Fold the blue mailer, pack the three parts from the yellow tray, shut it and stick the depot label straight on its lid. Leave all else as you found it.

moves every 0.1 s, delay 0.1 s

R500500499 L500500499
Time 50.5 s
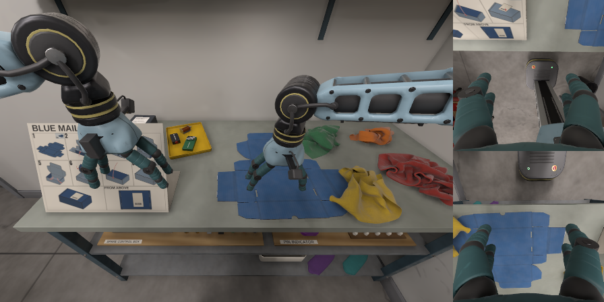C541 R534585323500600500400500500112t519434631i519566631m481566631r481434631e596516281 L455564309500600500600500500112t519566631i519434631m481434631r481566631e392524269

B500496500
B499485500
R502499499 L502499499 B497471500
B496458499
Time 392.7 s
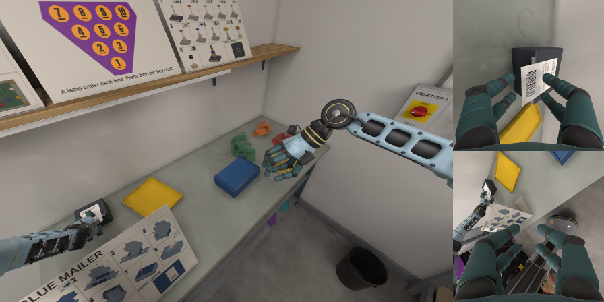C541 R537593339443582497582557505024t519480631i519521631m481520631r481480631e614552279 L353683342455571554454430554042t518529631i519471631m481471631r481529631e391582269

hold
hold
hold
hold
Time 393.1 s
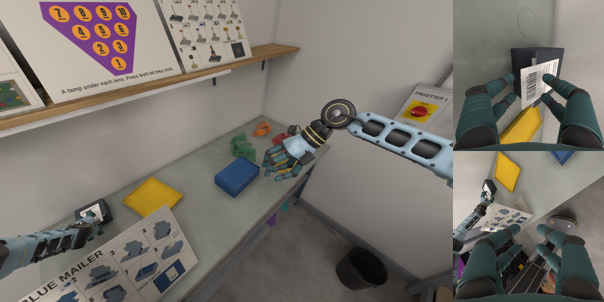C541 R537593339443582497582557505024t519480631i519521631m481520631r481480631e614552279 L353684343455571554454430554042t518529631i519471631m481471631r481529631e392583270

L500499500t500495500i500505500m500510500r500490500
L500498501500501500500
Lt500495500i500505500m500504500r500495500
L500499500t500495500i500505500m500504500r500496500
L500499499t500495500i500505500
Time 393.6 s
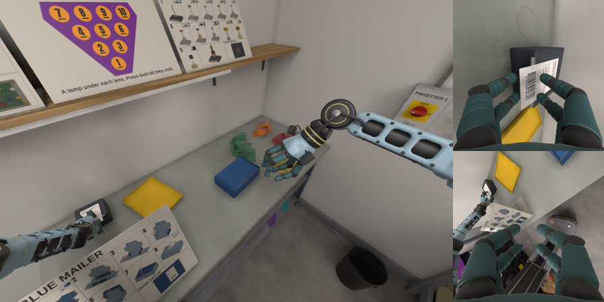C541 R537593339443582497582557505024t519480631i519521631m481520631r481480631e614552280 L353684344455571554455430555032t518524631i519476631m481478631r481522631e392583270

Lt500498499i500503499r500497499
Lt500490497i500515495m500515495r500485495
Lt500496499i500506499m500505499r500495499
Lt500498501i500502501m500502501r500499501
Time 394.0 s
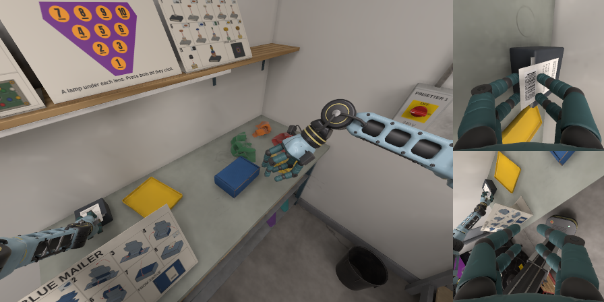C541 R537593339443582497582557505024t519480631i519521631m481520631r481480631e614552279 L352684344455571554455430555016t518517629i519485629m481486629r481514629e393583270

Lt500499502i500500503m500500503r500501503
Lt500498501i500501502m500501502r500499502
Lt500496501i500504501m500504501r500497501
Lt500495500i500505500m500505500r500495500
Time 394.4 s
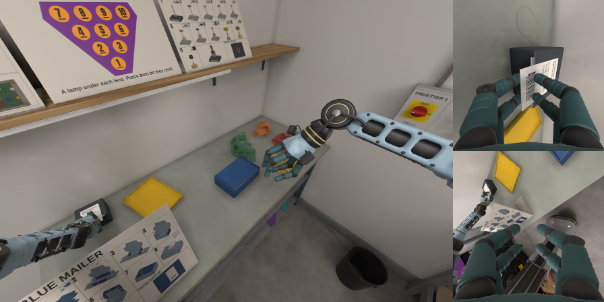C541 R537593339443582497582557505024t519480631i519521631m481520631r481480631e614552280 L352684344455571554455430555013t518515631i519486631m481487631r481514631e393583270

Lt500495500i500506500m500506500r500495500
Lt500494500i500506500m500506500r500495500
Lt500497500i500506500m500501500r500499500
Lt500497499i500504498m500505498r500495498
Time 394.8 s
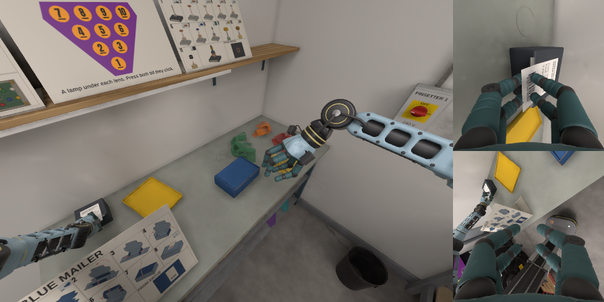C541 R537593340443582497582557505024t519480631i519521631m481520631r481480631e614552280 L352684344455571554455430555003t518510632i519491632m481492632r481510632e392583270

Lt500493496i500510495m500512494r500488494
Lt500488493i500516490m500518490r500481490
Lt500487493i500517490m500518490r500480489
L501497499i500515492m500516491
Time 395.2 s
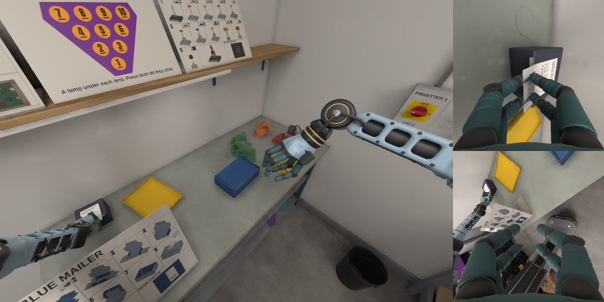C541 R537593340443582497582557505024t519480631i519521631m481520631r481480631e614552280 L352683344455571554455429555000t518509630i519495630m481495630r481509631e392583270

L500492499m500515492
L499485500r500481491
L498479502i500513493
L497473503
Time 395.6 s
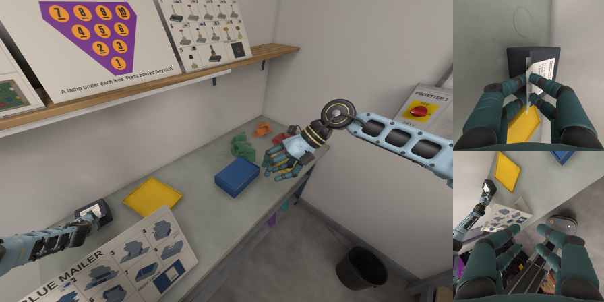C541 R537593339443582496582557505024t519480631i519521631m481520631r481480631e614552279 L352681344455571554455430555000t518508630i519496629m481496630r481508630e391580269

L496470505
L496468506
L496467505
L497465503
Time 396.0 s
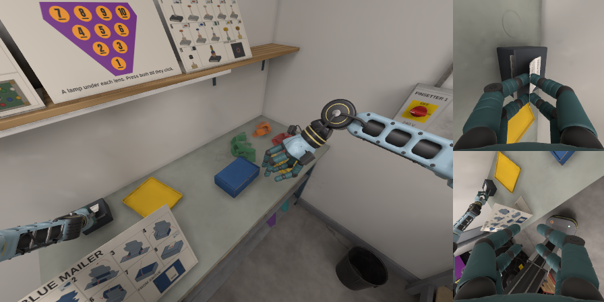C541 R537593340443582497582557505024t519480631i519521631m481520631r481480631e614552280 L350671347455571554455430555000t518507630i519496629m481496630r481507631e386573268

L500460499
L503458496
L506460493
L506470493
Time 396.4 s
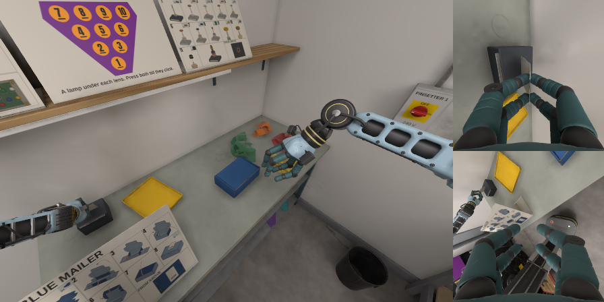C541 R537593339443582496582557505024t519480631i519521631m481520631r481480631e614552279 L350659346455571554455430555000t518507630i519496629m481496630r481507631e381564261

L504482495
hold
hold
Li500512494m500514493r500481490
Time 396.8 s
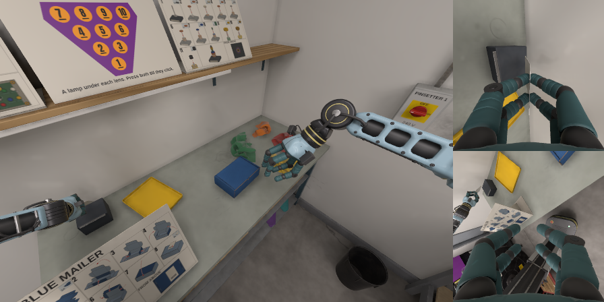C541 R537593340443582497582557505024t519480631i519521631m481520631r481480631e614552280 L351653345455571554455430555000t518507630i519496629m481496630r481507631e380562259

hold
R501500498 L504497501
R500505501500500501500 L519488513
R499511505500500502500 L536477527
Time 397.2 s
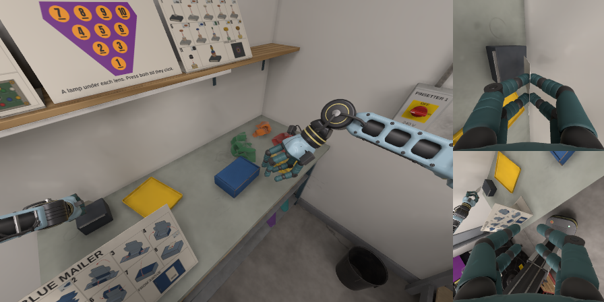C541 R537593340443582497582557505024t519480631i519521631m481520631r481480631e614552280 L352653346455571554455430555000t518507630i519496629m481496630r481507631e380562259

R498516509 L551471537500502500500
R498518511500501503500 L559469540500504500500
R498518510 L563471539500506501500
R498518509500500503500 L565473537501509500500
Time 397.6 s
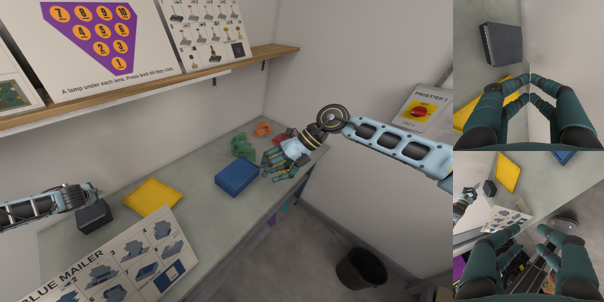C541 R536598343441580496580559504024t519480631i519521631m481520631r481480631e612554282 L368644358457571555456430556000t518507630i519496629m481496630r481507631e383560266

R498517508501500503500 L566475534501510500500
R497518508 L567476531500511500500
R497518509500501502500 L569478529500511500500
R497518509500501502500 L571478527500511500500
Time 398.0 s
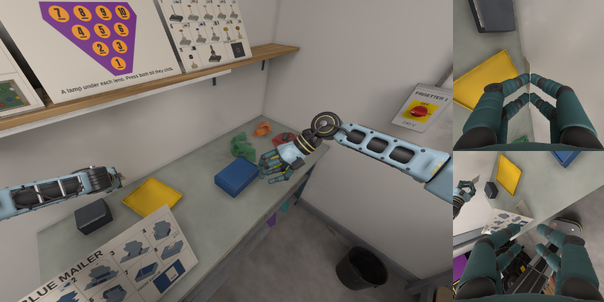C541 R534604346438579497579562505024t519480631i519521631m481520631r481480631e610557284 L390636369463571560463430560000t518507630i519496629m481496630r481507631e388559275

R497518509500501503500 L572480524500510500500
R497518509 L573481520500510500500i500511495r500481489
R497517509501500503500 L575481515500510500500e528494529
R497517509501500503500 L575482512501510500500e529492527
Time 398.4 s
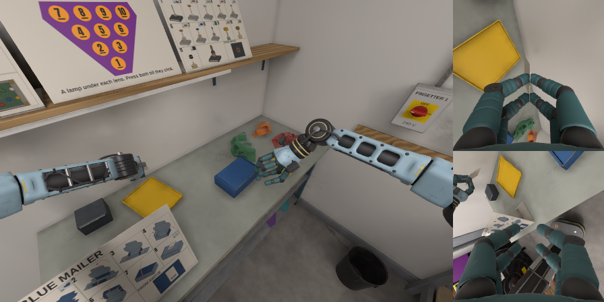C541 R533611349436577497577564504024t519480631i519521631m481520631r481480631e607561286 L413629378470571563470430565000t518507630i519496629m481496630r481507631e396557284

R497517509 L576482508501510500500
R497517509500500502500 L576483503500509500500
R497518509500501502500 L577484499500509499500
R496518509500501503500 L577485494500509499500
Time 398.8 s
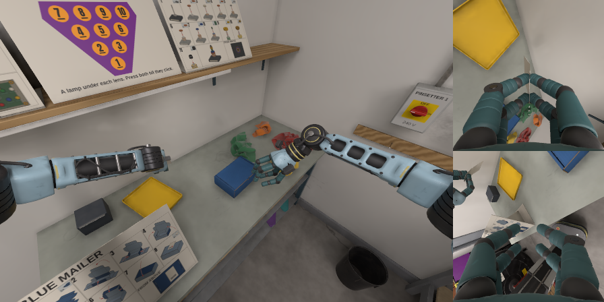C541 R532616353434575496575566504024t519480631i519521631m481520631r481480631e604564288 L439624381477571567477429567000t518507630i519496630m481496630r481507631e405555292

R496518509 L576486488500509499500
R496517509500500503500 L575486483500509500500
R497517509 L573487477500509500500e535495516
R496517508500500503500 L572488473500509500500e534494514
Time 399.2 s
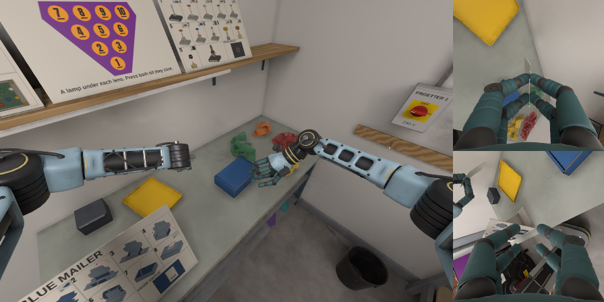C541 R530623356431573496573569503024t519480631i519521631m481520631r481480631e600568290 L464619377484571569484430569000t518507630i519496630m481496630r481507631e416554297

R497515507501501502500 L570489467500509500500e533496512
R497512506 L568490463500509500500m500513493r500480488e535498511
R498508504501501501500 L566491457500508499500e534497509
R498505502 L562492455500507499500
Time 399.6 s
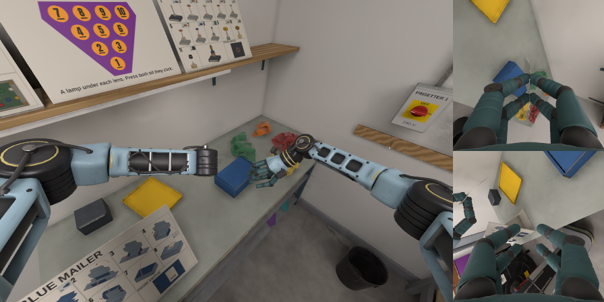C541 R529628359430571497571570503024t519480631i519521631m481520631r481480631e596571291 L488616367490571570491429570000t518507630i519496630m481496630r481507630e427553301

R498503501 L552493458500506500500
R499501499500500500500 L541495464500505500500
R499500499 L528497473500504500500
L519498480
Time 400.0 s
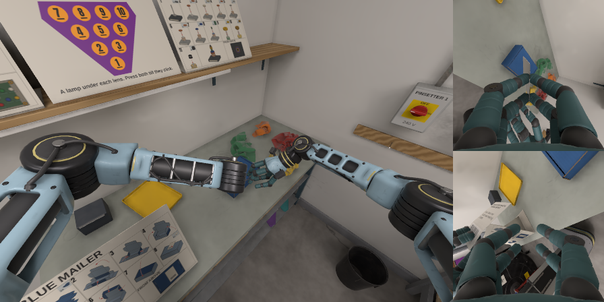C541 R529629360429571497570571503024t519480631i519521631m481520631r481480631e595571292 L505613354495571570496429571000t518507630i519496630m481496630r481507630e436552303

L510498488
hold
L500499497
hold
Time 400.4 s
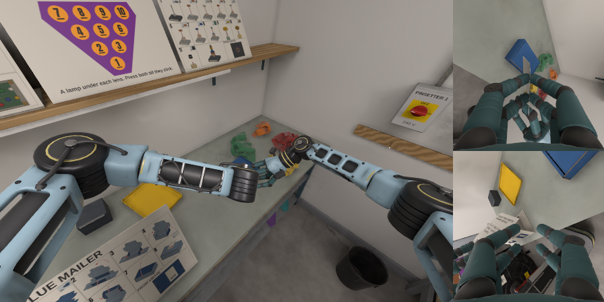C541 R529629360429571497570571503024t519480631i519521631m481520631r481480631e595571292 L509613350497571570497429571000t518507630i519496630m481496630r481507630e438552303

hold
hold
hold
R499499498 L498500499
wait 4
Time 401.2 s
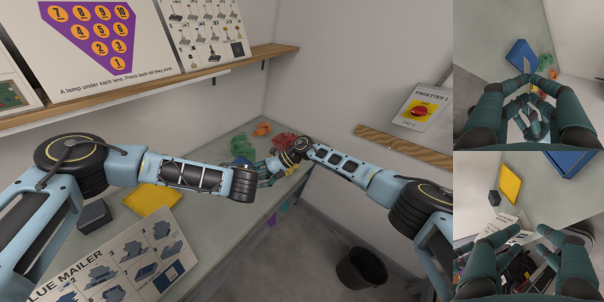C541 R529629360429571497571571503024t519480631i519521631m481520631r481480631e595571292 L509613350497571570497430571000t518507630i519496630m481496630r481507630e438552303

B501497502
B503492506
B506486512
B509480516
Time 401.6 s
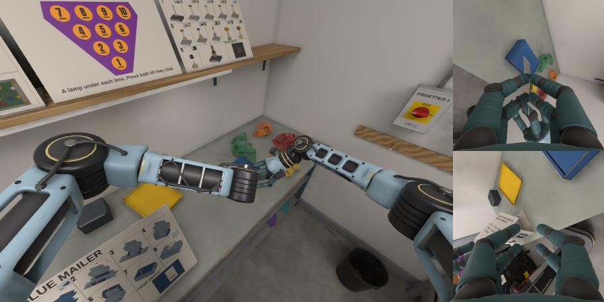C540 R530628361429571497571571503024t519480631i519521631m481520631r481480631e596572293 L509613351497571570497429571000t518507630i519496630m481496630r481507630e439552304

B512474520
B514468524
B516463529
B518459533
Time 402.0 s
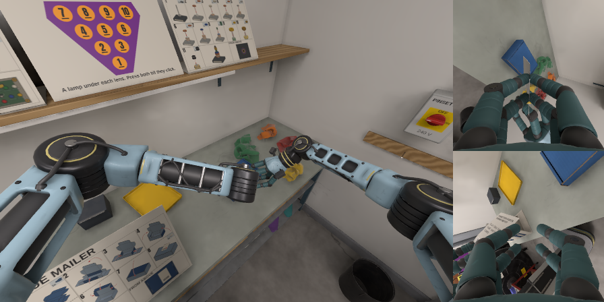C541 R529629360429571497571571503024t519480631i519521631m481520631r481480631e595572292 L509613351497571570497430571000t518507630i519496630m481496630r481507630e438552303

B521455536
B523450539
Li500511495m500513494r500479487 B524447542
B526444544
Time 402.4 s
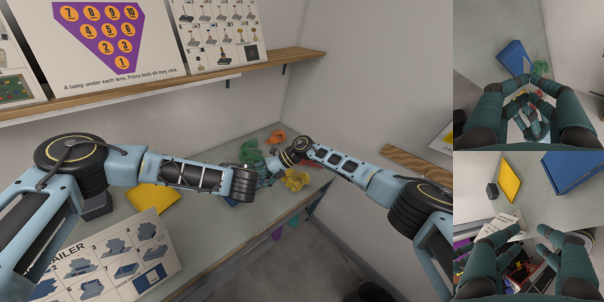C541 R529629361429571497571571503024t519480631i519521631m481520631r481480631e595572292 L509613351497571570497430571000t518507630i519496630m481496630r481507630e438552304

R500499499 B527442546
B528439548
B529438550
B530437550
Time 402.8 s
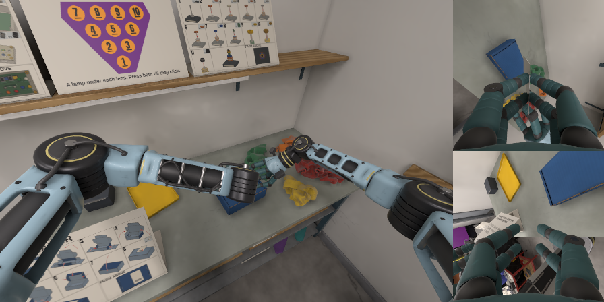C541 R529629361429571497571571503024t519480631i519521631m481520631r481480631e595571292 L509613351497571570497430571000t518507630i519496630m481495630r481507630e438552304

B530437550
B530436550
B530437550
B529439549
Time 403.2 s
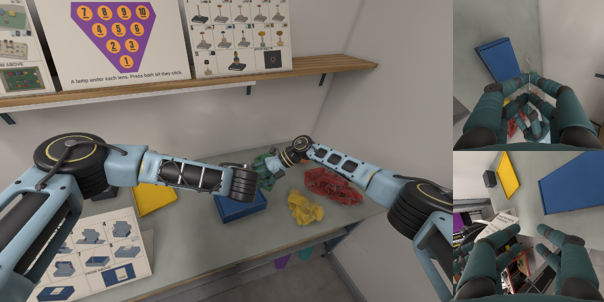C541 R529629360429571497570571503024t519480631i519521631m481520631r481480631e595571292 L509613351497571570497430571000t518507630i519496630m481495630r481507630e438552303

B528441548
B526442546
B525445543
B524449540
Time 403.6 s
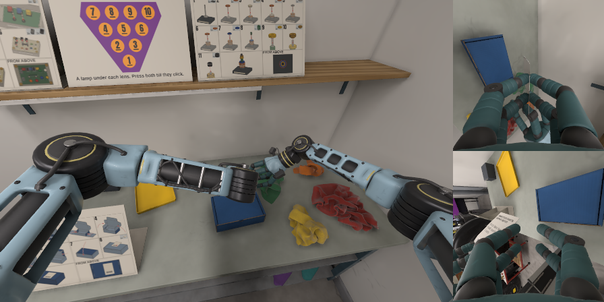C541 R529629360429571497571571503024t519480631i519521631m481520631r481480631e595571292 L509613350497571570497430571000t518507630i519496630m481495630r481507630e437552303

B522453538
B519456535
B517461531
B515466527
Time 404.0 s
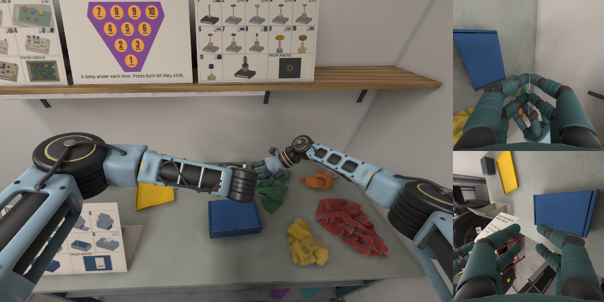C541 R529629360429571497570571503024t519480631i519521631m481520631r481480631e594571291 L509613350496571570497430571000t518507630i519496630m481495630r481507630e437552303

B513471522
B510477518
B508483514
B505488509
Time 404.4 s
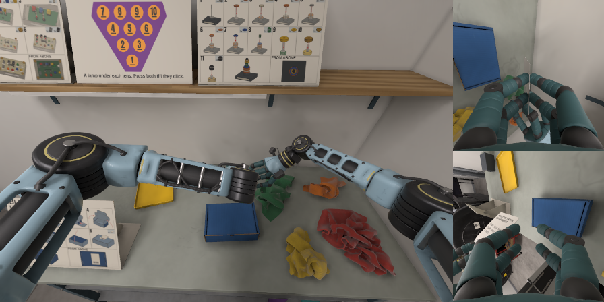C541 R528629360429570497570571503024t519480631i519521631m481520631r481480631e594571291 L508613350496571570497430571000t518507630i519496630m481495630r481507630e437552303

B502494504
hold
hold
hold
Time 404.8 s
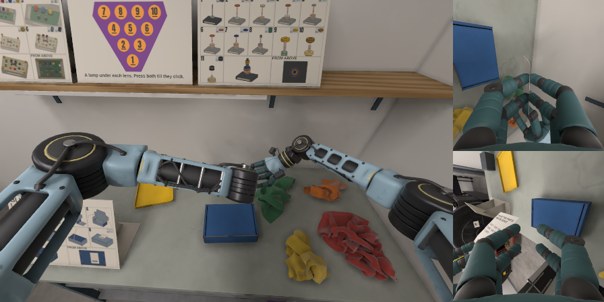C541 R529628360429571497571571503024t519480631i519521631m481520631r481480631e595571292 L509613350497571570497429571000t518507630i519496630m481495630r481507630e438552303

hold
hold
hold
hold
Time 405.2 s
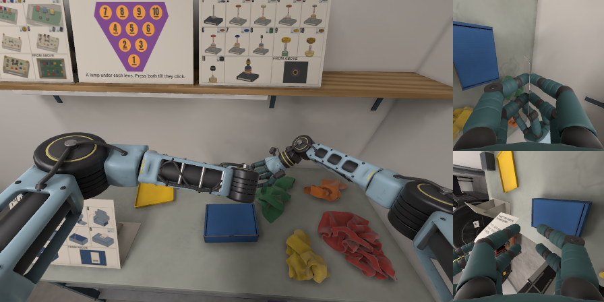C541 R529629360429571497570571503024t519480631i519521631m481520631r481480631e595571292 L509613350497571570497430571000t518507630i519496630m481495630r481507630e438552303

hold
hold
R499501498 L499501498
R499506499e497507502 L499506499e500507500
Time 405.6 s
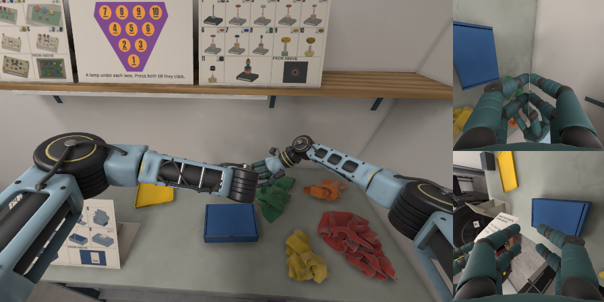C541 R529629360429571497571571503024t519480631i519521631m481520631r481480631e595571292 L509613350497571570497429571000t518507630i519496630m481495630r481507630e438552303

R499513499e497515502 L499513499e500515500
R499520499e497522501 L499521499e500522500
R499526499e496526501 L499527499e501527500
R499529498e496528501 L499530499e501528500
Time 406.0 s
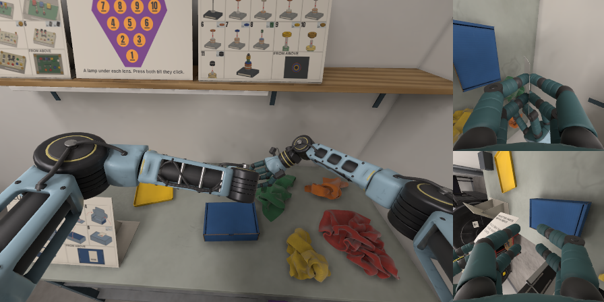C541 R529629360429571497571571503024t519480631i519521631m481520631r481480631e595572292 L509614350497571570497430571000t518507630i519496630m481495630r481507630e438553303

R499529498e496528501 L499529499e501528500
R499527498e497527501 L499527498e500527500
R499526498e497527502 L499526498e500527500
R499526498e497527502 L499526498e500527500
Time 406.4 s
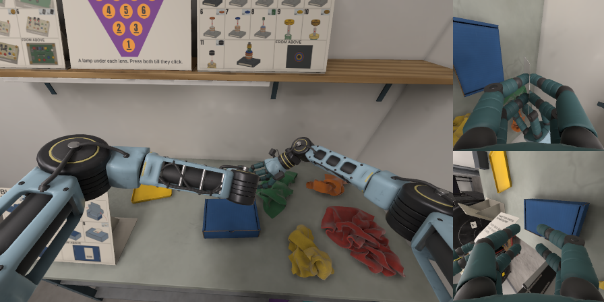C541 R529631360429571497570571503024t519480631i519521631m481520631r481480631e594572292 L509615350497571570497429571000t518507630i519496630m481495630r481507630e438553303

R499525499e497527501 L499525499e500527500
R499525499e497527501 L499525499e500527500
R499524499e498526501 L499524499e500526500
R499526498e498528501 L499526499e500528500
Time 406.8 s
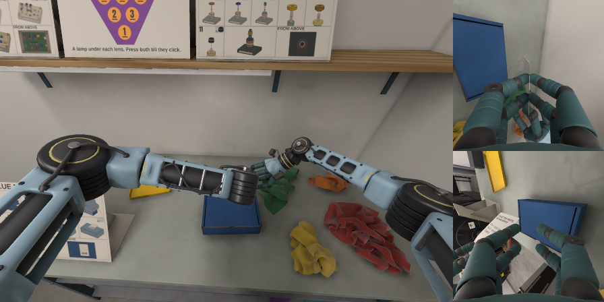C541 R529631360429571497571571503024t519480631i519521631m481520631r481480631e594572292 L509615350497571570497430571000t518507630i519496630m481495630r481507630e438553303

R499526498e498528501 L499526499e500528500
R500526498e498528501 L499526499e500528500
R499526499e497528501 L499527499e500528500
R499525499e497527502 L499526499e500527500
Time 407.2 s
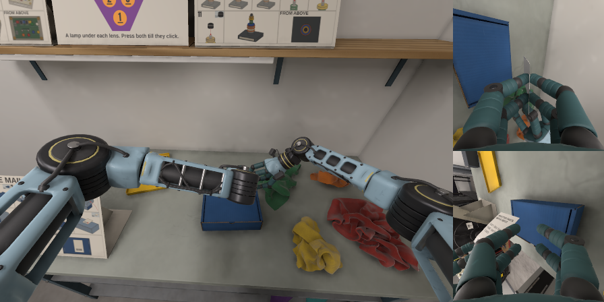C541 R529630360429571497571571503024t519480631i519521631m481520631r481480631e595572292 L509615350497571570497430571000t518507630i519496630m481495630r481507630e438553303

R499526499e497527502 L499526498e500527500
R499524499e498527501 L499524498e500526500
R499520498e500525501 L499520499e499525500
R499513498e500518501 L499513499
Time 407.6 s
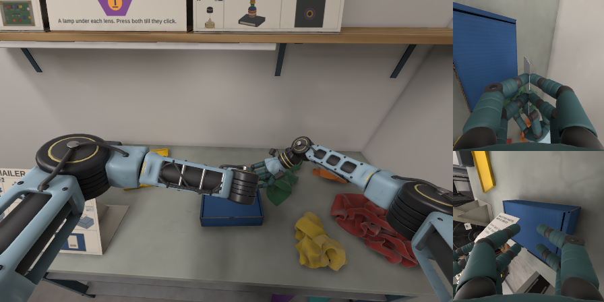C541 R529630360429571497571571503024t519480631i519521631m481520631r481480631e595572292 L509614350497571570497430571000t518507630i519496630m481495630r481507630e438553303

hold
hold
hold
hold
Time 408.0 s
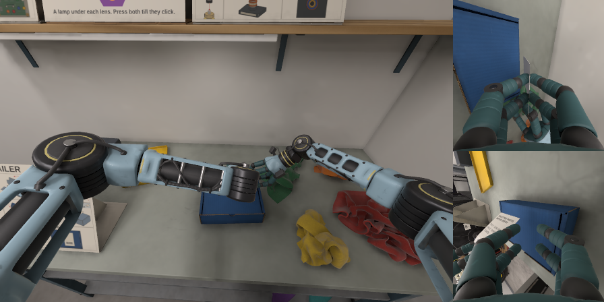C541 R529628360429571497571571503024t519480631i519521631m481520631r481480631e595571292 L509613350497571570497430571000t518507630i519496630m481495630r481507630e438552303

R506504493500501500500 L506515498500501500500
R511508488500502500500 L511528497500502500500
R511507487 L511532497
R507504491 L507525496
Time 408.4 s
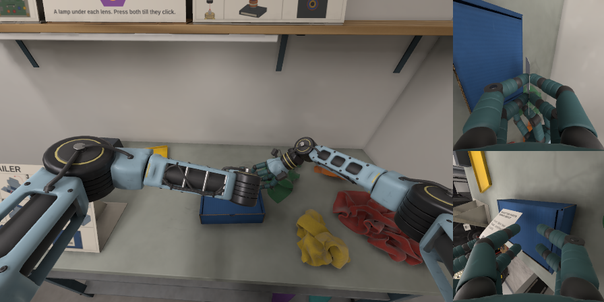C541 R532630358429571498571571502024t519480631i519521631m481520631r481480631e599572290 L512619350497571570498430571000t518507630i519496630m481495630r481507630e441556303

R502501496 L502518494
L499515491
L498515488
R496500499 L499517486
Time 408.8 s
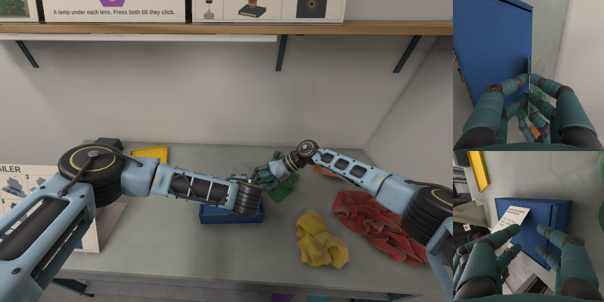C541 R532630357429571498571571502024t519480631i519521631m481520631r481480631e599572289 L512626348498571570498430571000t518507630i519496630m481495630r481507630e442559303

R486500498 L500518485
R472501498 L500520485
R458503498 L499522486
R451505498 L499521488
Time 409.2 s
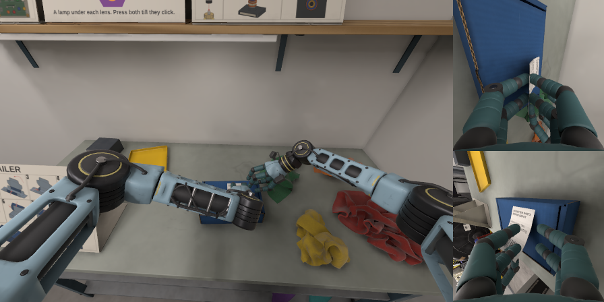C541 R525631357429570498570571502024t519480631i519521631m481520631r481480631e596572291 L512632344498571571498429571000t518507630i519496630m481495630r481507630e443563303

R455509498 L499515491
R463512497
R477515498
R488515498
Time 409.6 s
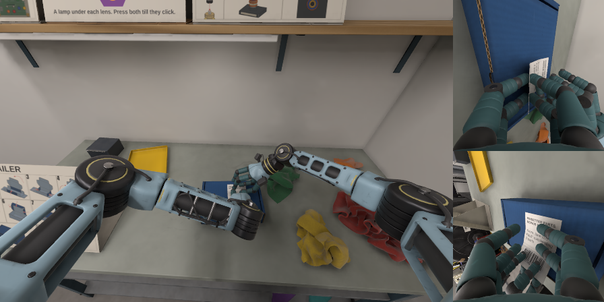C541 R512635357429571498571571502024t519480631i519521631m481519631r481480631e589575294 L513636341498571570498429571000t518507630i519496630m481495630r481507630e444565303

R496513498m500501500
R500512498
Rm500507502
Rm500510504
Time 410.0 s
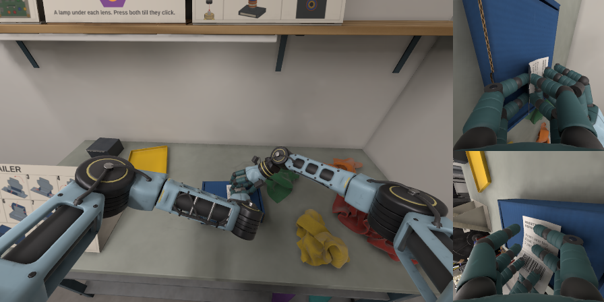C541 R512637357429571498571571502018t519480631i519514629m481511628r481480631e588576295 L512636342497571570498430571000t518507630i519495630m481495630r481506630e444565303

Ri500509503m500513505
Ri500510504m500516505
Ri500512504m500518505
Ri500513504m500520505
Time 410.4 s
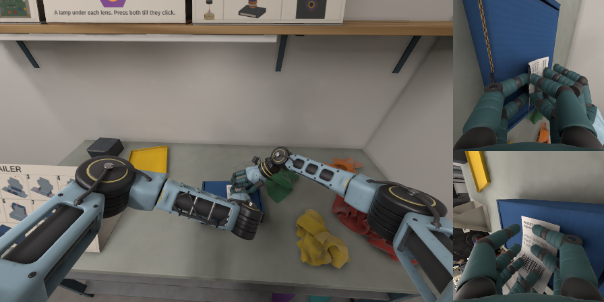C540 R512637357429571498571571502017t519480631i519513629m481511628r481480631e588576295 L512636342498571570498430571000t518507630i519495630m481495630r481506630e444565303

Ri500515504m500521505 Lt500495498i500506497m500507497r500489494
Ri500516504m500523506 Lt500501500i500501500m500501500r500501500
Ri500517504m500524505 Lt500502500i500498500m500498500r500502500
Ri500517504m500525505 Lt500504500i500496500m500496499r500505500
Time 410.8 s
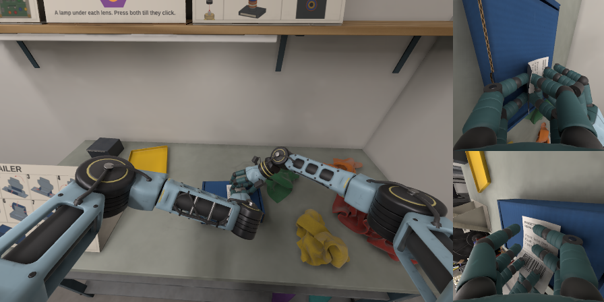C540 R512637357429571499571571502019t519480631i519515629m481514629r481480631e588576295 L513636342498571570498430571000t518508630i519493631m481492632r481507630e444565303

Ri500518504m500526504 Lt500504500
Ri500519505m500526504 Lt500503500
Ri500519505m500527504 Lt500501500
Ri500520505m500528504 Lt500499500
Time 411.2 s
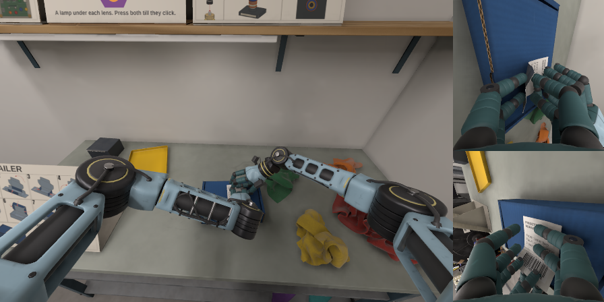C540 R512637358429571499571571502020t519480631i519517630m481516630r481480631e588576295 L513636342498571571498429571006t518512630i519490631m481488631r481511630e445565304

Ri500520504m500528503 L499499499500498499500m500503498
Ri500521504m500528503 L500499498500495499500
Rm500529503 L500499496500490500500m500504498
Ri500522504m500530503 L501499494500486500500
